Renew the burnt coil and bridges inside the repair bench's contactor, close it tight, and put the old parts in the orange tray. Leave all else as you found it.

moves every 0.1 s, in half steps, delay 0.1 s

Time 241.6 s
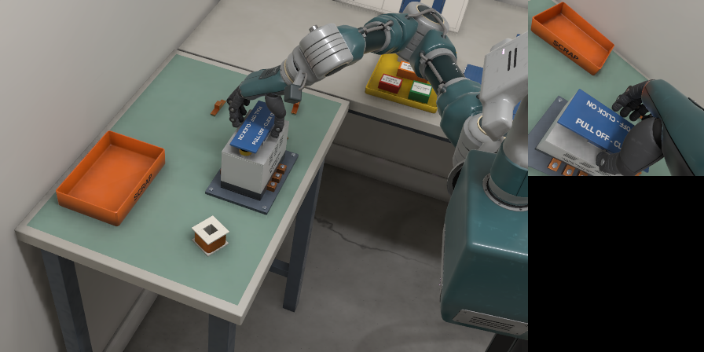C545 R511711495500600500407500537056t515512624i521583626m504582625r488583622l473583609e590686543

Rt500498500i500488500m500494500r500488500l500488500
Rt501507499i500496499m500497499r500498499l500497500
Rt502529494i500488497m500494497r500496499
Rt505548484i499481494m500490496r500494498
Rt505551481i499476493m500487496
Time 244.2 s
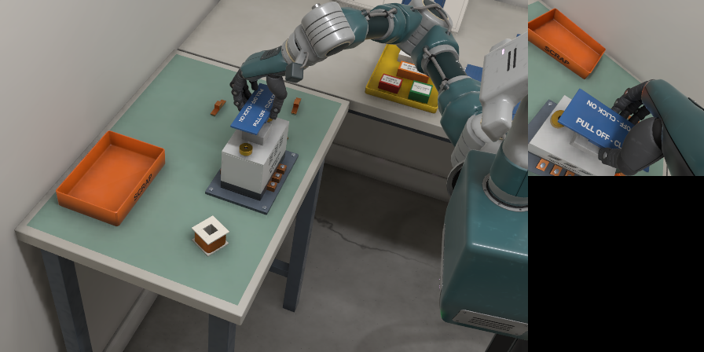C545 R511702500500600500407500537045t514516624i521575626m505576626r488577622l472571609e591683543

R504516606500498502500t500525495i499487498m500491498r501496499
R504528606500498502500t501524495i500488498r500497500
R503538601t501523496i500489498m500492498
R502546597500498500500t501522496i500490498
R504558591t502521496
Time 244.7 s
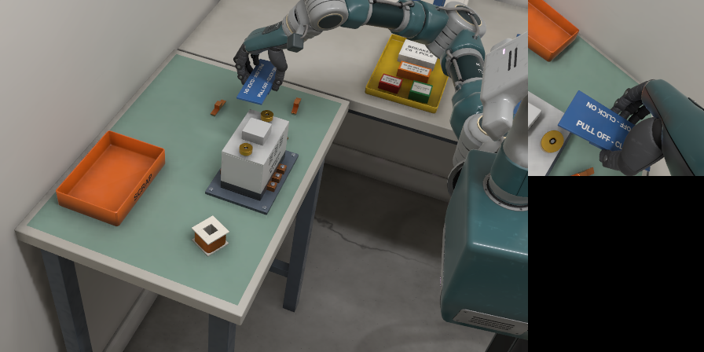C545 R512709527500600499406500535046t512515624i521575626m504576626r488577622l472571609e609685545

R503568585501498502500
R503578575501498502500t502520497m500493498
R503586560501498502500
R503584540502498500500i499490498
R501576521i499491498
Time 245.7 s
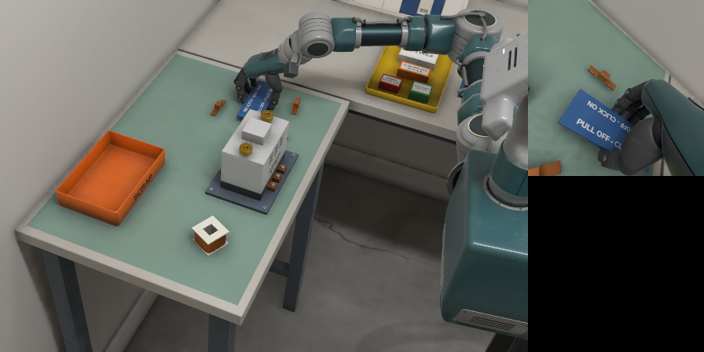C545 R513740550499600499405499533046t514515624i521575625m504576626r488577622l472571609e620687544

Rt501515498i500493499m500495499
R500500498t500505500i500498500m500498500r500499500
Rt500499500i500501500m500501500r500501500l500501500
R501500496t500499500i500501500m500501500r500502500l500502500
Rt500498500i500502500m500502500r500502500l500503500
Rt500498500i500502500m500502500r500503500l500503500
Rt500494500i500506500m500507500r500506500l500507500
Rt501492500i500508500m500510499r500507500l500514500
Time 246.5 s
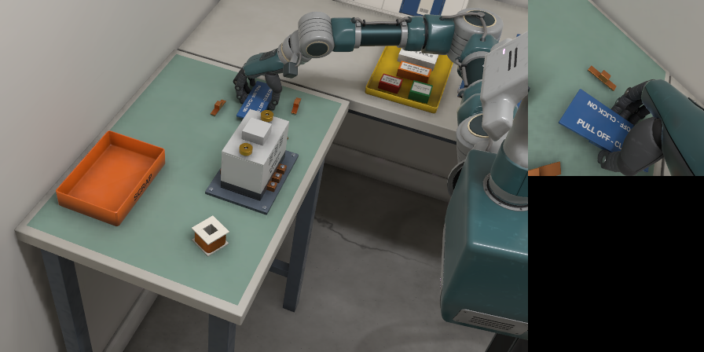C545 R513740550499600499405499533051t514513624i521578625m504578626r487579622l472574609e620687544

Rt502492500i500506500m501510499l501511500
Rm500504500
Rm500499500l500503500
hold
R502496499m500498500
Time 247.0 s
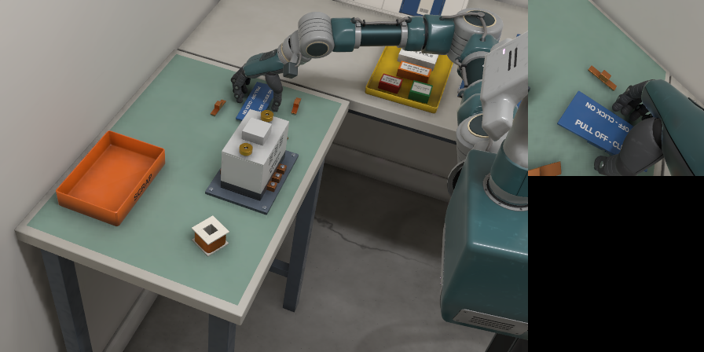C545 R513741549499600499405499533067t515505624i521585625m504588625r487586622l473588609e620687544

R502478499t501500500
R500458498t500502500
R501452496t500503500
R501458496t499503500
R500474498
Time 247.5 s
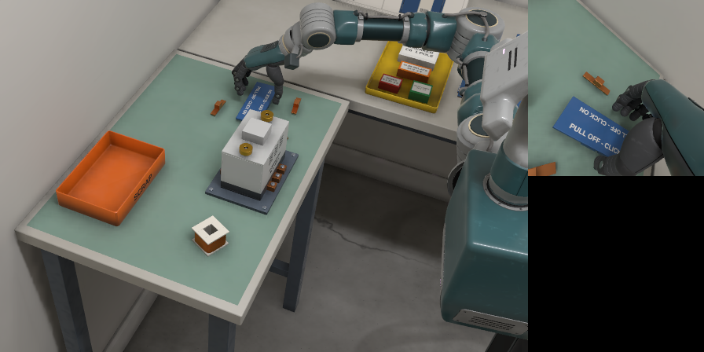C545 R513734550498600499405499533065t516505624i521586625m504586625r487586622l472589609e620687544

hold
Rt500501500
hold
Rl500502499
Rt500498500i500503500m500495499r500499499
Rt500492501i498510501m500478490r500484496l500495501
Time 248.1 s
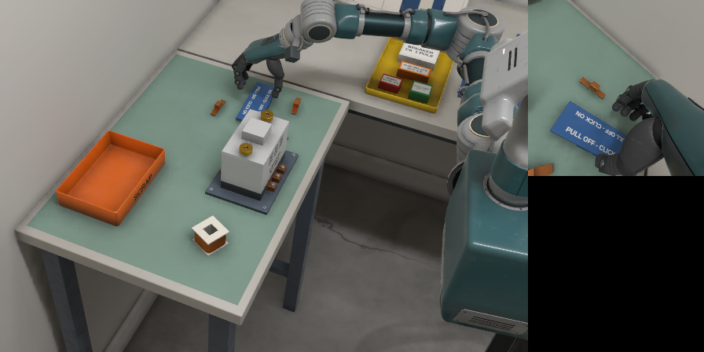C545 R513731550499600499405499533063t515507624i521586625m504586625r487586622l473588609e620687544

Rt500485500i496516499m501465472r501461477l504468496
Rt500484499i495515498m502466460r502459459l507452473
Rt500489498m501481462r503474456l505462454
Ri498504499m501493482r502492471l502487457
Rm501498493r500499489l500499479
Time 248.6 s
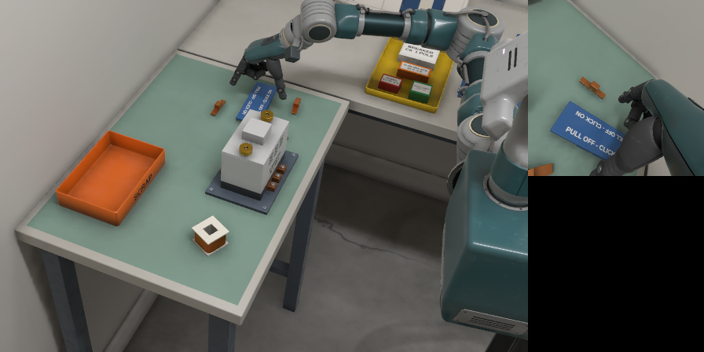C545 R513731550499600499405499533070t515489623i516605624m506544580r490540576l479537574e620687544

Rm500500496l500501492
Rr500501496l500501497
hold
Rr500500498l500500499
Rr500499499
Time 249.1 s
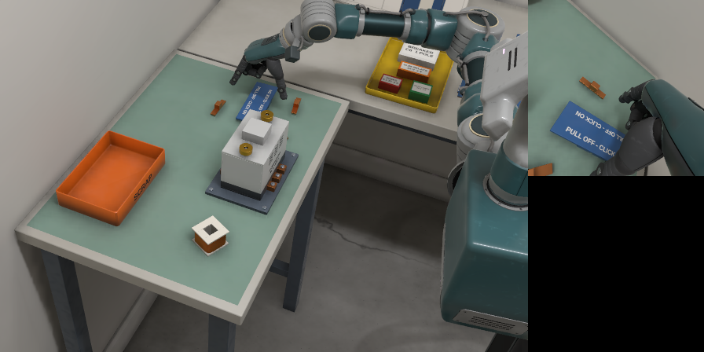C545 R513731550499600499405499533071t515488623i515605624m506544574r490540567l478539560e620687544

hold
Rr500500499
hold
hold
R501500496
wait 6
Re500498500
hold
Re500500500
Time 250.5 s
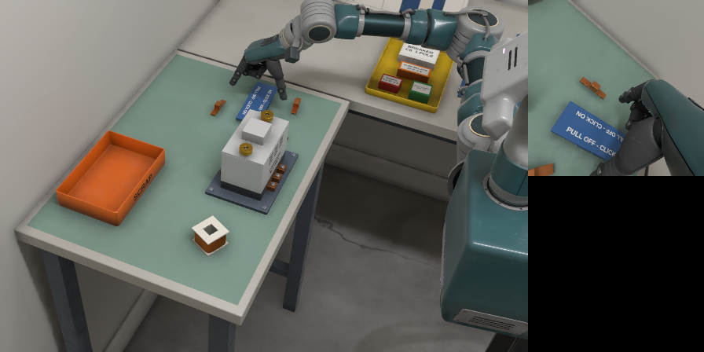C545 R513731549499600499405499533071t515488623i515605624m506544574r490540566l478539560e620687544

Re500500500
Re500500500
Re500500500
Re500500500
Re500500500
Re500500500
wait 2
R500468490500522500500t500505501i500499500
R501436480498548500500t500511501i499494501
R498416454498570500500t500515501i499489501
R495414433500584500500t500513500i500490500
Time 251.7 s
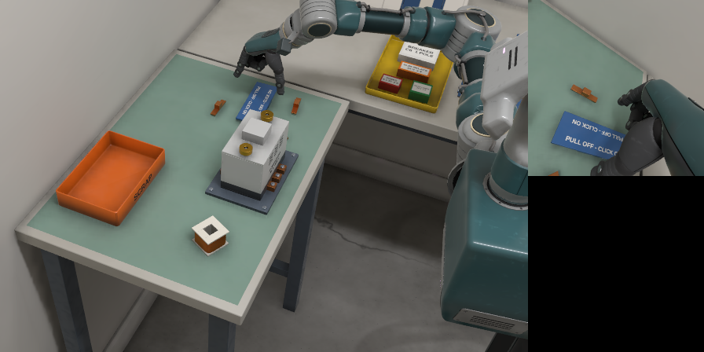C545 R513723547499600499415500553060t515496624i515598626m506544574r490540566l478539560e618687544

R492422412500590500500t500512500i500493499
R493436404500586500500t500513500i500492499e361496488
R496458421500566498500t500514500i500489500
R497476444500542498500t500511500i500488500
R498486456499530498500t500502500i500488500e470424489
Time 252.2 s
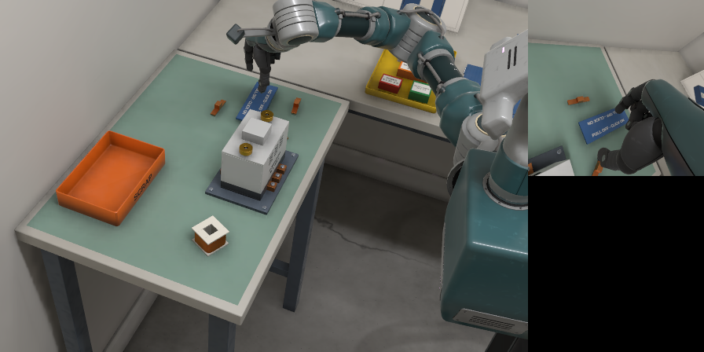C545 R510707527498600500468499595031t515517624i515582625m506544574r490540566l478539560e589687543

R499486461498528500500t500501500i500495500e481404485
R501484461500530500500t500501500i500495500e480410481
R498486456500532500500t500499500i500499500e469418472
R495486433499550498500t501503499i501494499m500500499r500500499l501500499e448396451
R493482406499570498500t500501500i500498500m501500500r500500499l501500500e424376419
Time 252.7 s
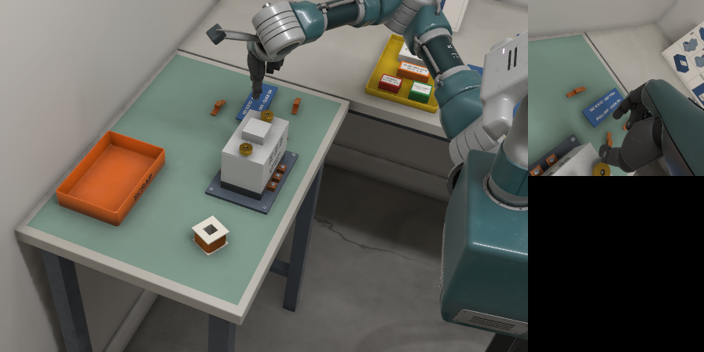C545 R510704517498600500496500600025t515519624i515574625m506544574r490540566l478539560e581666538

R493482388500584500500t500505499i500496499e415382398
R494492384498588500500t501510498i501491498m500500498r500500498l500501498e418410393
R494506394498582500500t500500501i500501500m499500500r500500501l500500501e429434397
R495520406497572497500t500497501r500500501l500500501e444442397
R497530432497554497500e465444402
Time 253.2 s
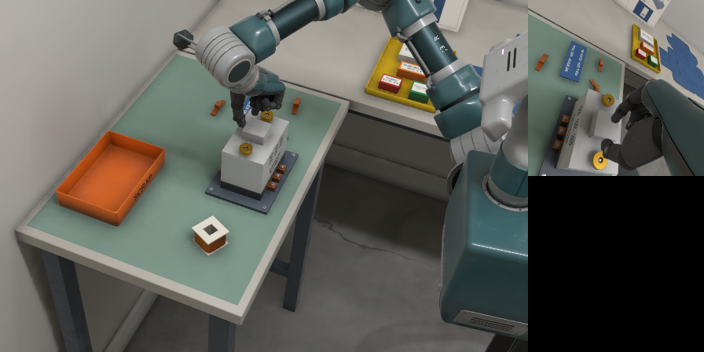C545 R507703489499600501564500577016t515525624i516569624m506543573r490540565l479539559e561639513

R498536463498534500500m500500501e481456422
R501528486498518501500e490478455
R501514496e495494485
hold
hold
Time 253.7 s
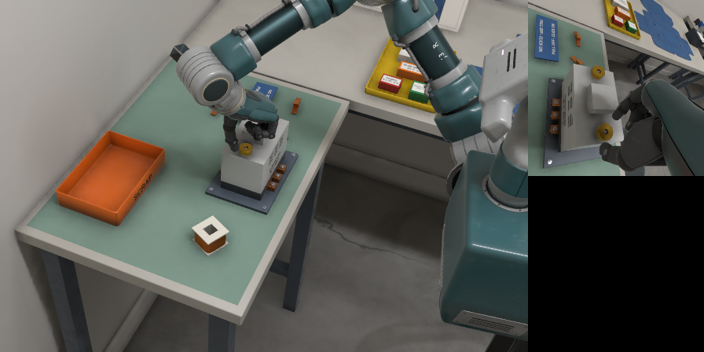C545 R507709483499600500580500560021t515522624i516572625m506543574r490540566l479539560e556629497

hold
hold
R506508499t500502500i500498500
R508518502t500504500e496502499
R506522501t500509498i500493499m500500498r500500498l500500498e493502494
R502518499t500501500i499500500m501500500r500500499l501500500e493502494
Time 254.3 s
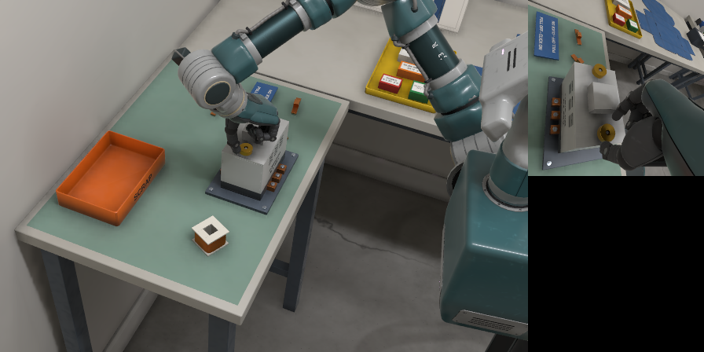C545 R507711483500600500580501560017t515524624i516570625m506543574r490540566l479539560e556630497

R502512499t500506499i500495499m500500499l500500499
Rt500496501i500503501m500500501r500500501l500500501
Ri500504502
Ri499506502
Rt500502500i499502501
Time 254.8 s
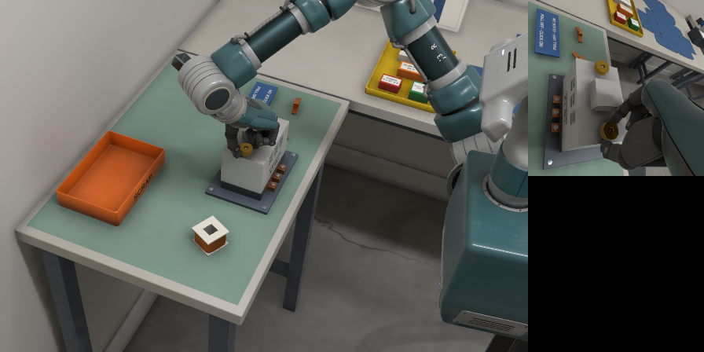C545 R507713483500600500580500560016t515524624i515566625m506543574r490540566l478539560e555630496

Rt500509500i500495500
Rt500511500i501494500
Rt500501500i501494500
Rt501507498i501494498
Rt503520494i503483494m500500498r500500498l501500498
Rt504533488i505473488m500500497r500500497
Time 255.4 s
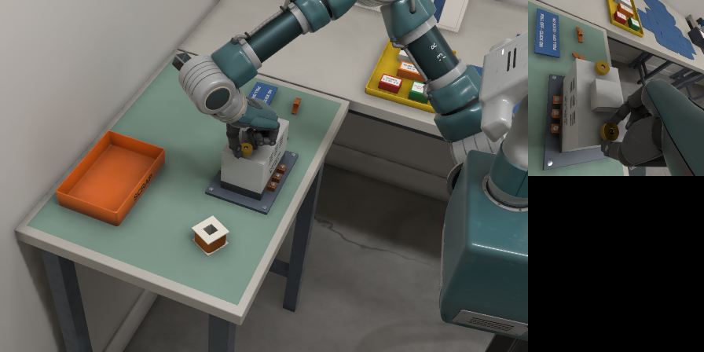C545 R508713483500600500580500560011t514527625i516562626m506543574r490540566l478539560e555630496

Rt505536485i506470485m500500497l501500497
R500498498502498500500t505536485i506469485m500500497r500500497
R500498500502482500500m500500497r500500497l501500497
R500498500500464500500m500500497r500500497
R500498500500450500500m500500497r500500497l500500498
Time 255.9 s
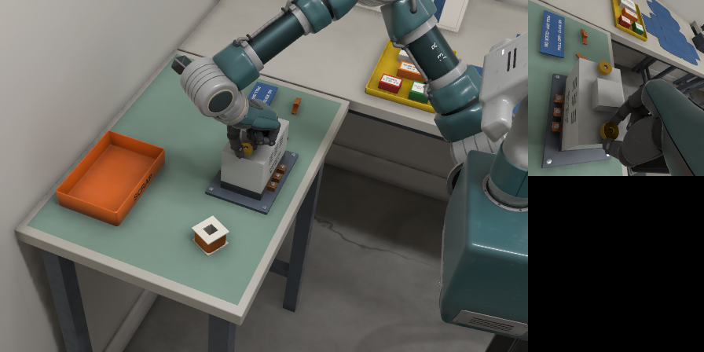C545 R508714483500600500574500567008t514529624i515561625m506543569r490540561l479539555e555629496

R500498500502444500500m500500497r500501497l500500498
R500498498502440500500
R500498500500434500500m500500497r500501498l500501498e521506534
R498498500500428500500e522520554
R498498500500430502500e523528561
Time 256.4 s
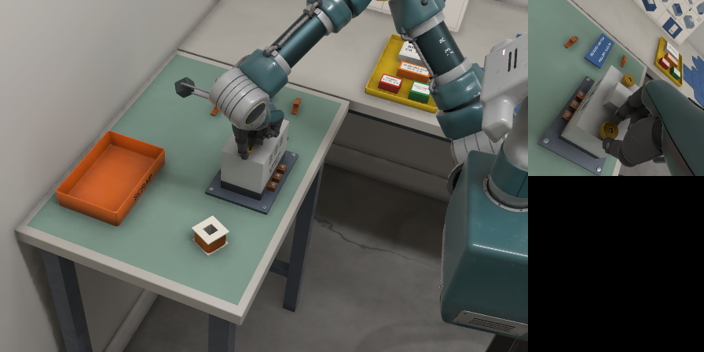C545 R508713483500600500529500596008t514530624i515561625m507544565r490541558l479540552e560628500

R499498498500452502500t506534485m500501498r499501499l500501499
hold
R499498496502496500500
Rr500501499l500501499
R499498498500496500500t506531487i506470486
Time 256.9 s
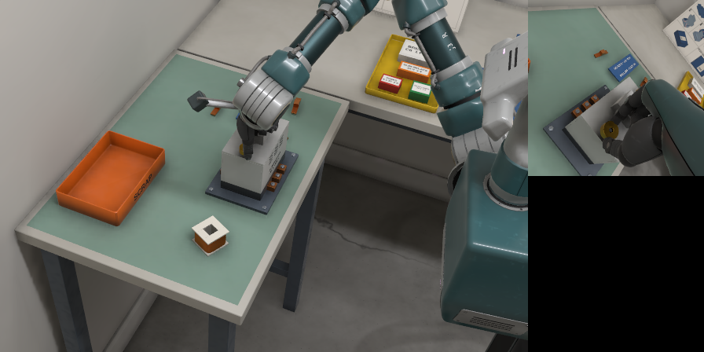C545 R508714483500600500501500600008t514530624i515562625m507545563r490542557l478541551e563632508

R499498498500460500500t505528489i505473488r500501499e518524539
R497498497500418502500t505526491i505475490e539550579
R497498497500396502500t505523492i504477491e560564596
R497498495500390502500t505523492i504478491
R497498493500388500500t505522493i504479492
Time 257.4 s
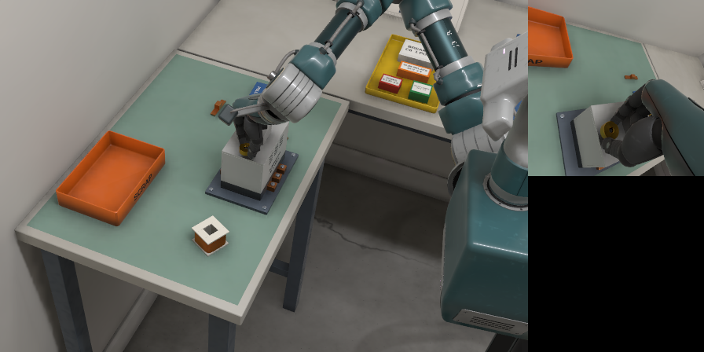C545 R507714484500600500446500584009t514530624i515562626m507545562r490543556l478542550e571640521

R498498491500388500500t504521493e588566574
R498498491500394502500i504480492e583566560
R500498492500398502500t504520494i503480493e573564548
R502498490500402502500e559560536
R502498490498406500500e539558527
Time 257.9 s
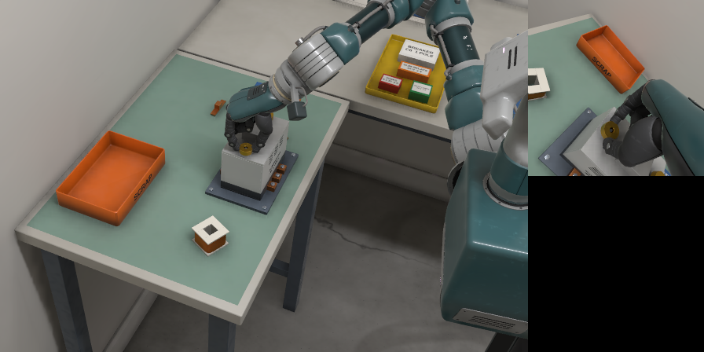C545 R507714483501600501400501503009t514529624i515563626m507545562r490543556l478542550e591656537

R502498490498410500500e516558520
R504498491498410500500t506519494e498560516
R506498493498410500500t506520494e483558510
R506500493498404500500e464556504
R508500492499396498500e446542496
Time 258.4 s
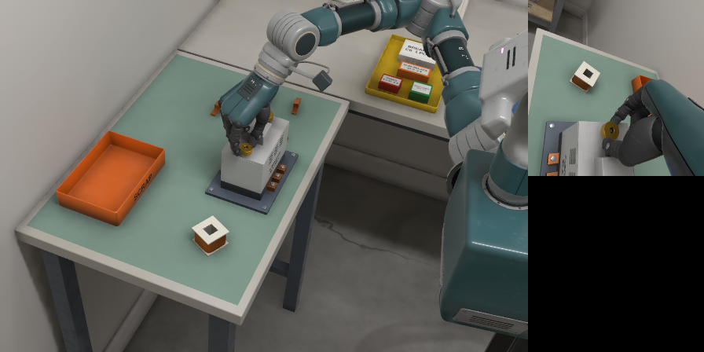C545 R506713483500600501429501430009t514529625i515563626m507545562r490543556l478542550e593670542

R508500492499390498500e428518483
R510498492499386498500e418504475
R510498494499386498500e411502467
R509500496501386496500e410502461
R509498496501386496500e412492453
